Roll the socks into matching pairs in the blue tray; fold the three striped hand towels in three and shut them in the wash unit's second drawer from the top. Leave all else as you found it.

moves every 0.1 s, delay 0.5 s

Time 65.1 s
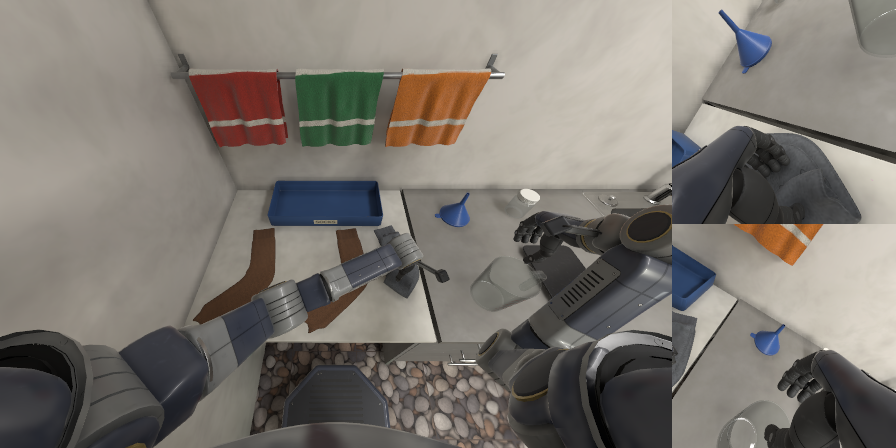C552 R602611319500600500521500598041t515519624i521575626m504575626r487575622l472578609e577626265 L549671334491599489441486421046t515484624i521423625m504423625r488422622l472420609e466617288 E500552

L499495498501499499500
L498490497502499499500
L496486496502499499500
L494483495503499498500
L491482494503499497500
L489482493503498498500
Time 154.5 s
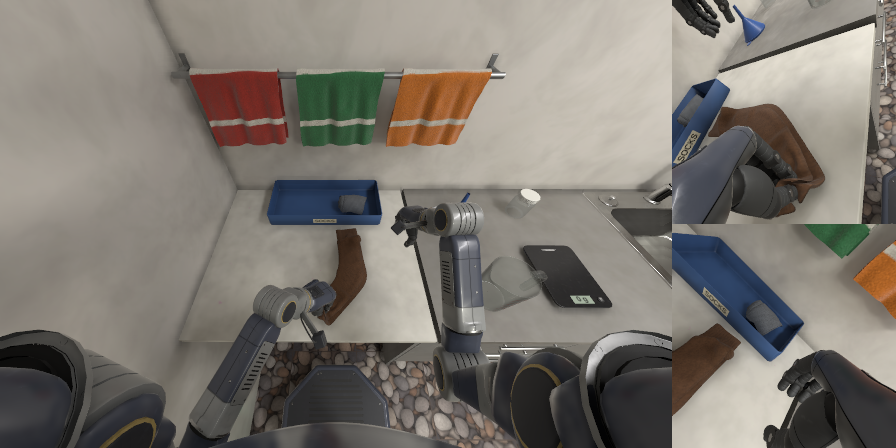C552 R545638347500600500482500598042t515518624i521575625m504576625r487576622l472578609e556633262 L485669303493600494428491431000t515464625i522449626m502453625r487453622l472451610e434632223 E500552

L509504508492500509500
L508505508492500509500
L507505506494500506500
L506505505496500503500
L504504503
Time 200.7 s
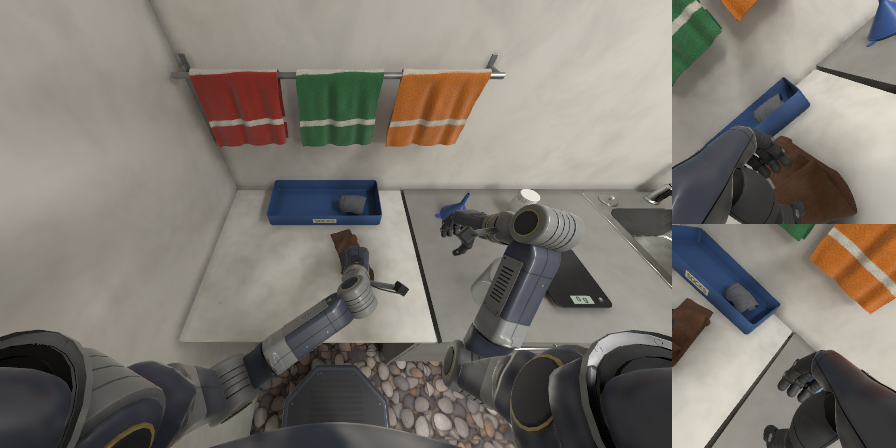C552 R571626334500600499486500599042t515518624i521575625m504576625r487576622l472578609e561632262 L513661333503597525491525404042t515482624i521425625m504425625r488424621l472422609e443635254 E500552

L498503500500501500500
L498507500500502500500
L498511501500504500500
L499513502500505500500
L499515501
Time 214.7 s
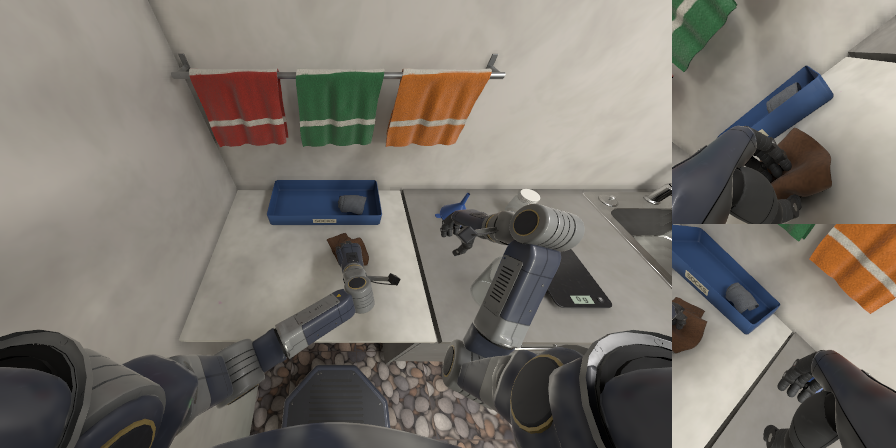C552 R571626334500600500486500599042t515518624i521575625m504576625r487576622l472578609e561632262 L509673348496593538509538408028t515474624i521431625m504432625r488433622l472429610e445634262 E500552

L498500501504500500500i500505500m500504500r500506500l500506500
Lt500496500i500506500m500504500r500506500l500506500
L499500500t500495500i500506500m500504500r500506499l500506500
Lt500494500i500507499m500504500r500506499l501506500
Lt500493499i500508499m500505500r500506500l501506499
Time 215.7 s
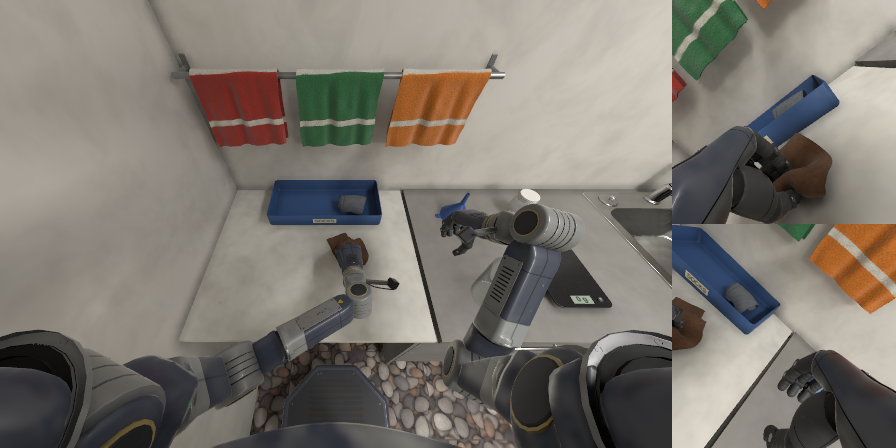C552 R571626334500600500486500599042t515518624i521575625m504576625r487576622l472578609e561632262 L508673350496588547508547412010t515468625i521443626m504443626r488449622l473448610e445634262 E500552

Lt500485496i500509497m501505497
Lt502473490i499515494m501508495
Lt503465485i498519492m501510494
hold
L499501498
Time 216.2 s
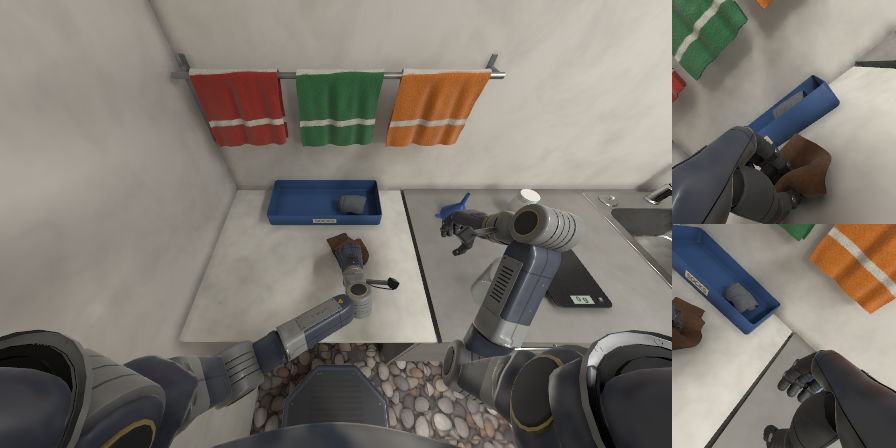C552 R571626334500600500486500599042t515518624i521575625m504576625r487576622l472578609e561632262 L508673350496588547508547412009t516470625i521445626m504447627r488452622l472451609e445634262 E500552

L500501494t502466485i494516493
L501501490499500500500m501511495
L502500485498501500500
L503500481t502466485i495518492
L503500479498500500500i495519492
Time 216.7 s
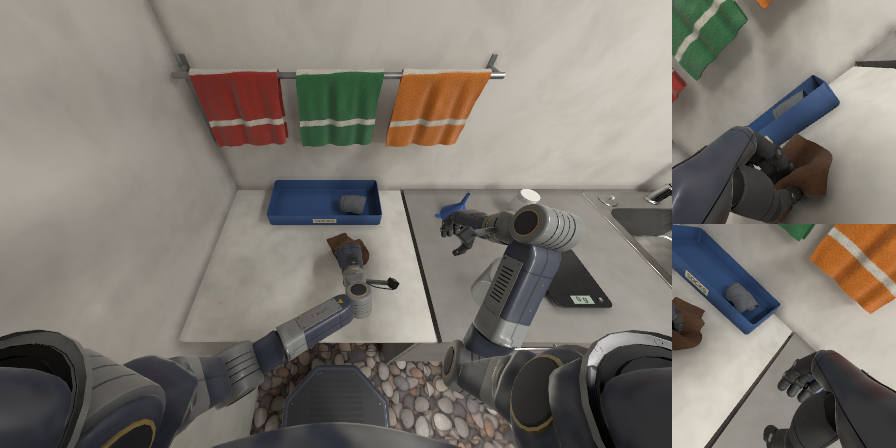C552 R571626334500600500486500599042t515518624i521575625m504576625r487576622l472578609e561632262 L508673350496588547508547412003t518467625i526449625m504448626r488452622l472451609e445634262 E500552

L503499480498500500500m501512494
L503499482497501500500i497520491
L503498485t502465484m500512494
L502497489498500499500
L502497492497500499500t502465484
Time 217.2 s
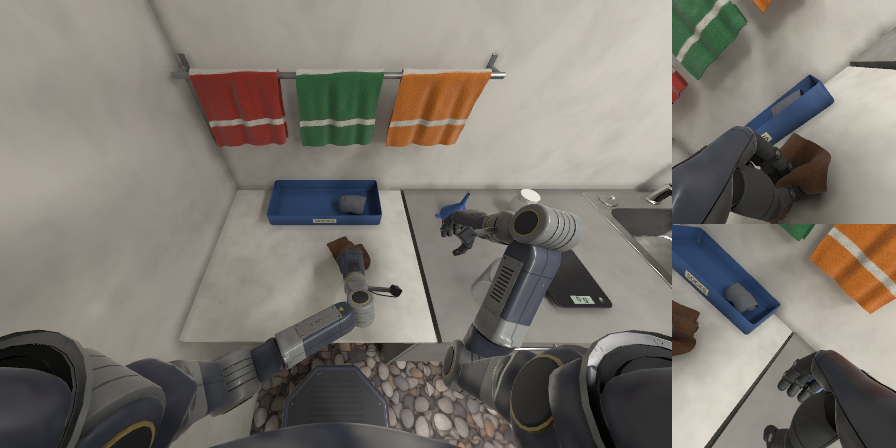C552 R571626334500600500486500599042t515518624i521575625m504576625r487576622l472578609e561632262 L509673343496589545508546411003t517465625i522447626m504448626r488452622l472451609e444634259 E500552

L501494496494500500500i498520491
L500491499490499499500
L501487501487497498500e505497518
L501484502486497499500
L500484502485497499500
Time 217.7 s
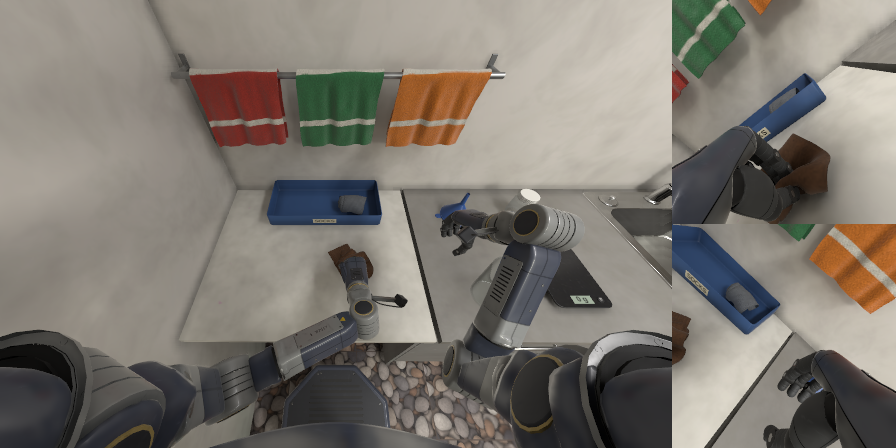C552 R571626334500600500486500599042t515518624i521575625m504576625r487576622l472578609e561632262 L511672336497591542507542409003t517466625i521448626m505449626r488452622l472451609e443635256 E500552

L499486503485497498500
L498489506485496497500
L497491510485496497500
L496493514485496498500
L495494516485495498500
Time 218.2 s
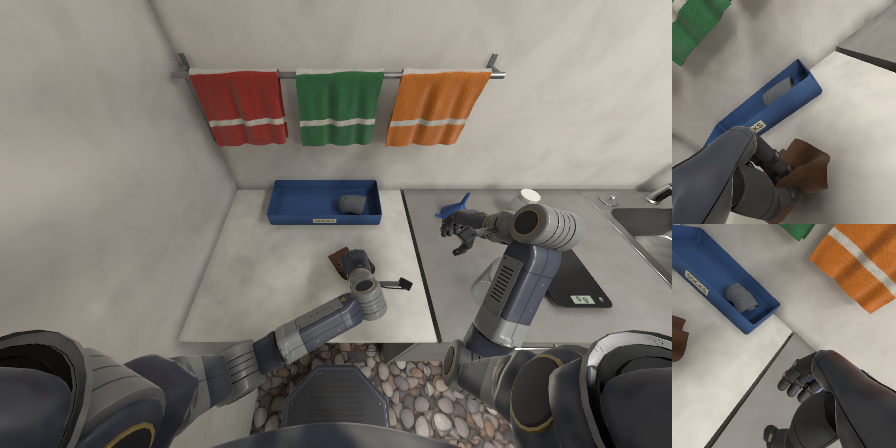C552 R571626334500600499486500599042t515518624i521575625m504576625r487576622l472578609e561632262 L512666335497598521511522403003t516466625i520448626m505449626r488452622l472451609e445634262 E500552

L495496517486495497500
L495498517486496497500
L494500516486496497500
L494502515487495496500
L494504515487495496500
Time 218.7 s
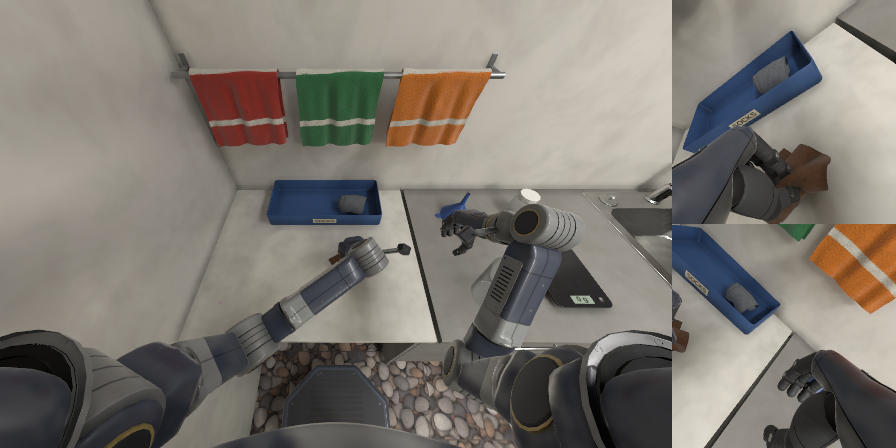C552 R571626334500600500486500599042t515518624i521575625m504576625r487576622l472578609e561632262 L511661340501600493519493402002t516466625i520448626m505449626r488452622l472451609e451629274 E500552

L494506515487495496500
L494507514489495496500
L494508513490496496500
L495508510492497497500
L496508508494497498500
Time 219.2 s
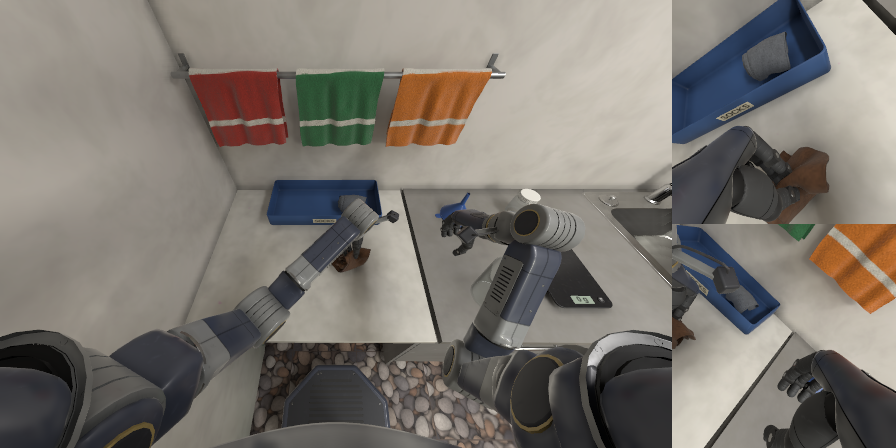C552 R571626333500600500486500599042t515518624i521575625m504576625r487576622l472578609e561632262 L509661348509594467526466410002t516466625i520448626m505450626r488452622l472451609e456622285 E500552

L496506505496498498500
L497504503498499499500
L498503501
L499500500500499500500
hold
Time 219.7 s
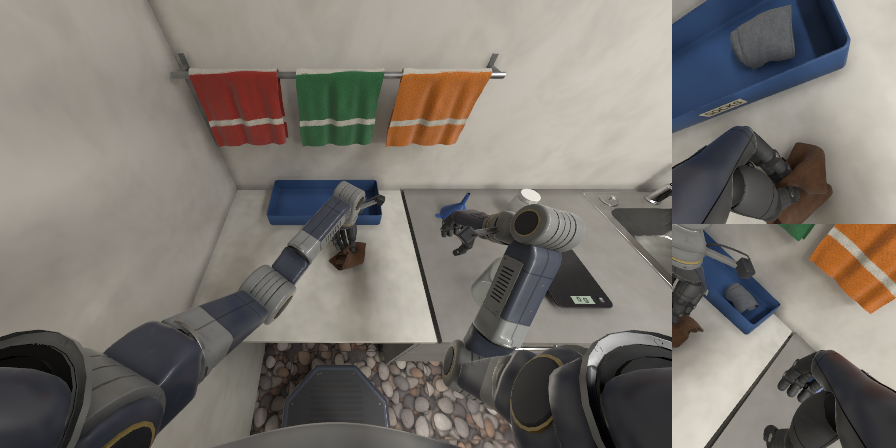C552 R571626333500600500486500599042t515518624i521575625m504576625r487576622l472578609e561632261 L507666354518585450529447420002t516466625i520448626m505450626r488452622l472451609e459615294 E500552

hold
hold
hold
hold
hold
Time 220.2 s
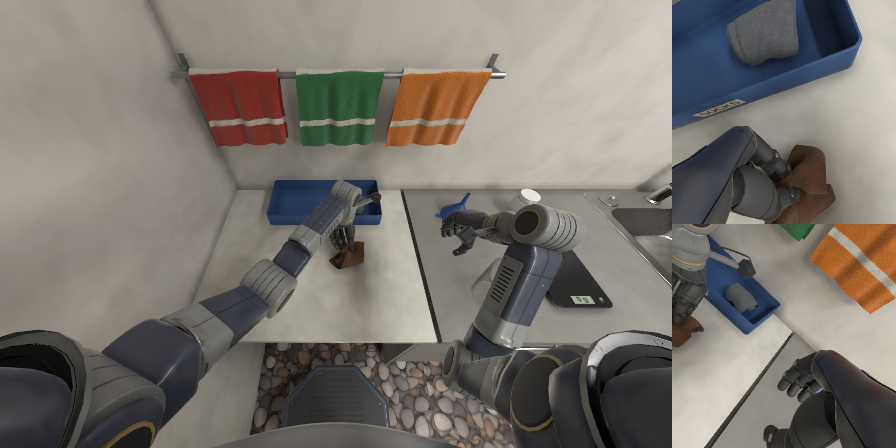C552 R571626333500600500486500599042t515518624i521575625m504576625r487576622l472578609e561632262 L506667356520583448530444423002t516466625i520448626m505450626r488452622l472451609e460612296 E500552

L499500500503500501500
L498499502506500502500t502472488i499514494m500506496r499496501l499496501
L498498502508500503500t500492497i501496500m499491500r499486501l498485502
L498498502508500503500t499512500i501481500m499476502r499476501l499478501
L498499501507500503500t499518500i501479499m500482500r500477499l501478500
L498499502507500503500t499520499i500481498m500488498r501486499l502487499
L498499502508500502500t499509499i500491499m500494498r501494499l502492499
L498498502508500502500t500502500i500498500
L497499501507500503500t500498500
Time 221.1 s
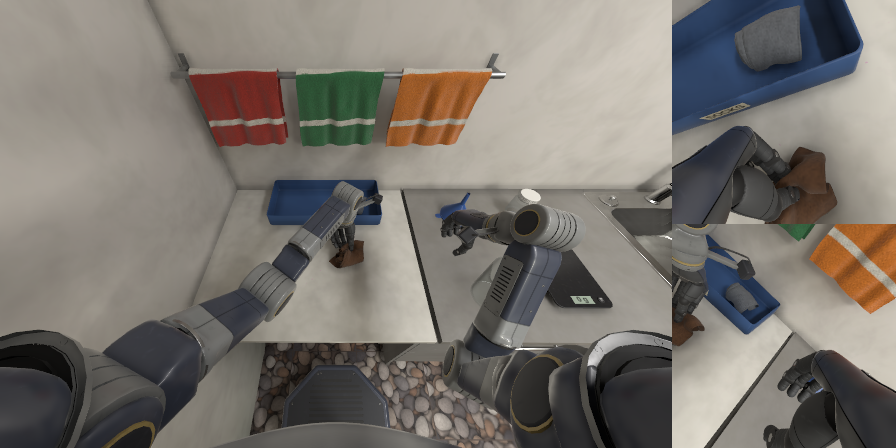C552 R571626333500600500486500599042t515518624i521575625m504576625r487576622l472578609e561632262 L506667357517587454532451419004t516465625i520446626m504447626r487447623l471446610e459614294 E500552

L498499501507500503500
L498499502508500503500t500499500
L498499502508500503500
L498499502507500503500
L498499502507500503500
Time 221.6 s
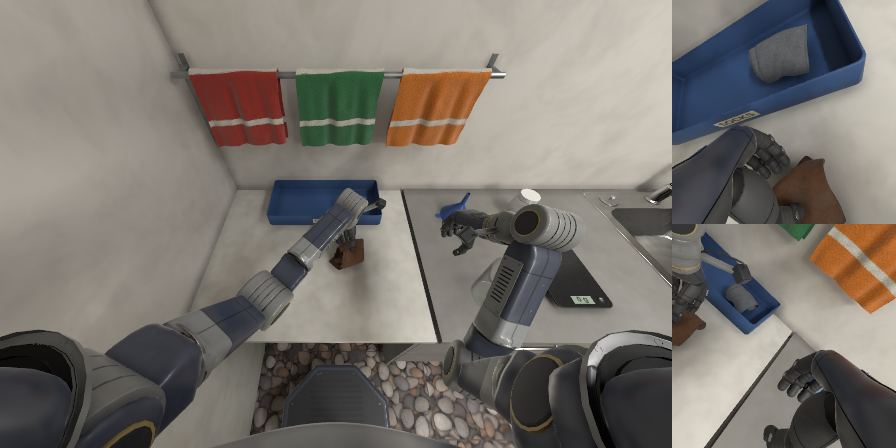C552 R571626333500600499486500599042t515518624i521575625m504576625r487576622l472578609e561632262 L505667359512594468534466412044t515483624i521424625m504425625r487425622l473422609e457618291 E500552

L498499501508500503500
L498499501507500502500
L499499500504500501500
hold
hold
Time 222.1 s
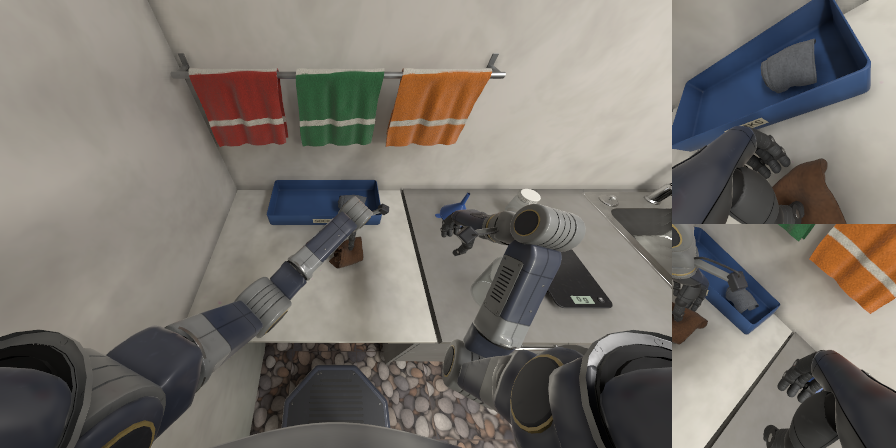C552 R571626333500600500486500599042t515518624i521575625m504576625r487576622l472578609e561632262 L504667362507598482536481409043t515482624i521425625m504425625r487425622l473422609e456620288 E500552

L499498499501500500500t500508500i500491500m500491500r500491500l500491500
L499496499t500517500i500483500m500483500r500482500l500486499
L499494498502500501500t500523500i500477500m500479501r500480500l500483496
L499492498503500501500t500522499i500482500m500479500r500481500l500487495
L500491497503501501500l500489495
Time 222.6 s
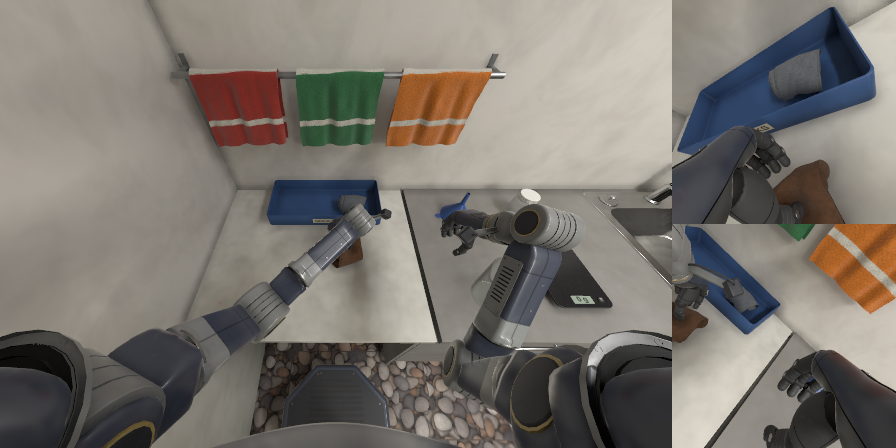C552 R571626333500600500486500599042t515518624i521575625m504576625r487576622l472578609e561632262 L504667363504599490536489407043t515482624i521425625m504425625r487425622l473422609e456621287 E500552

L500491496502500501500i500495499r500492499
L500492496502500501500
L501493496503500501500
L501494496503500501500r500499500
L500495495503500501500
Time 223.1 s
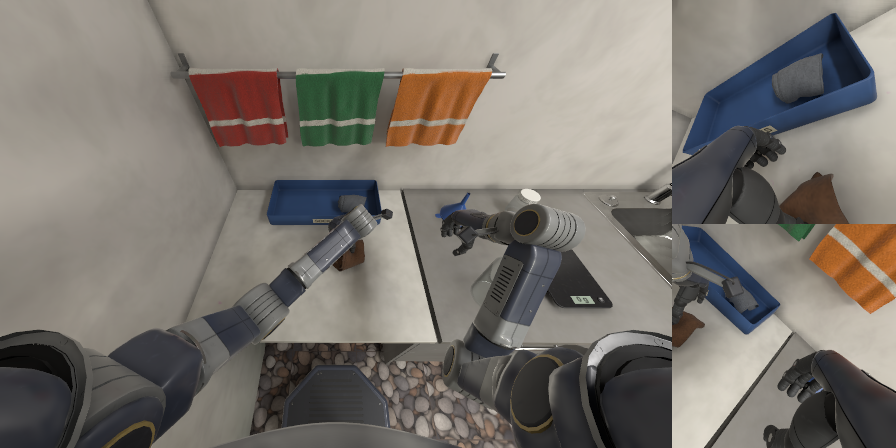C552 R571626333500600499486500599042t515518624i521575625m504576625r487576622l472578609e561632262 L504665362503600493536492407090t515506624i521400626m504402626r487402622l473405607e455622286 E500552

L500495495503501501500
L501496494502502501500
L501496494502503501500
L501497494503503501500
L500497493503503500500
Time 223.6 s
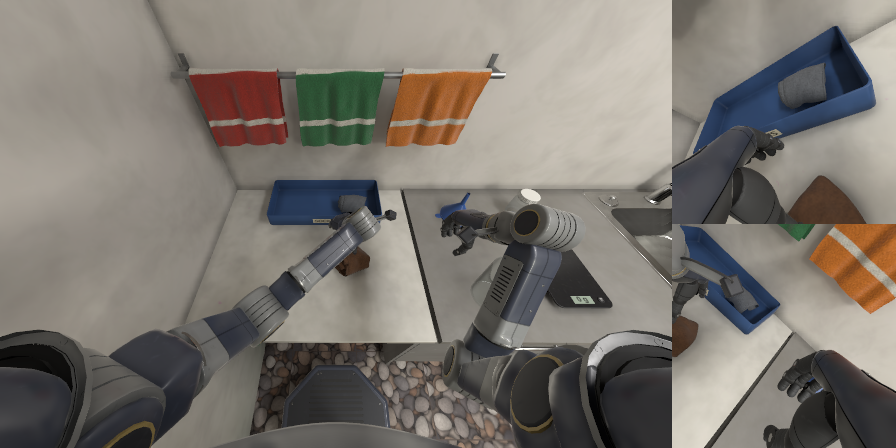C552 R571626333500600499486500599042t515518624i521575625m504576625r487576622l472578609e561632262 L505661361500600498536498407096t515511623i521396625m504395625r487394621l472398603e455623285 E500552

L500497492503503500500
L501497492503503501500
L501498491503503501500
L501498491502503501500
L500499492502503501500e494502497
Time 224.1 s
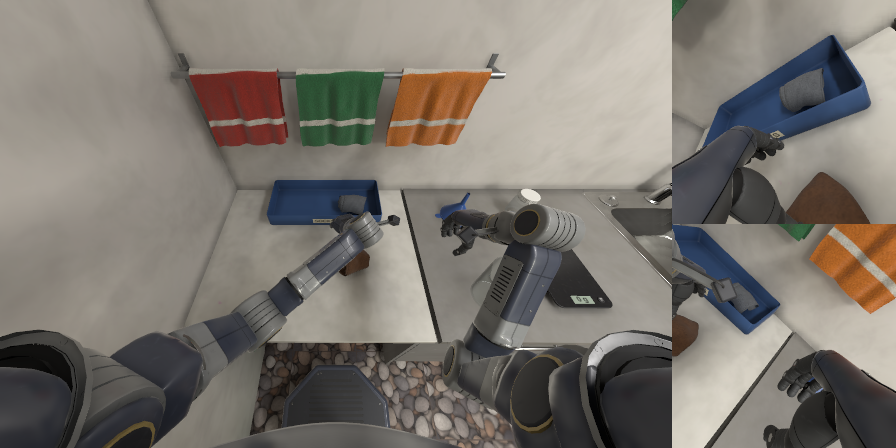C552 R571626333500600499486500599042t515518624i521575625m504576625r487576622l472578609e561632262 L505659358499600503532504405096t515511623i521396625m504395625r487394621l472398603e453625282 E500552

L500500493
L500500495501501500500
hold
hold
hold
